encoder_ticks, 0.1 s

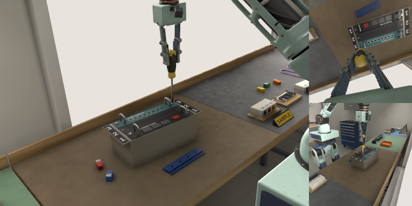R joints -7 47 -37 62 27 79 -18, 633 -124 287, 0 0 -100, 13 99 0, 31. Torso joints 451. Base. Camera -154 602 639, 70 -57 -44, -65 -76 -6
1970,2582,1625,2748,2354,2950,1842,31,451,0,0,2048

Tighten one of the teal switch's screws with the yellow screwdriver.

1945,2603,1567,2741,2400,2968,2147,0,451,0,0,2048
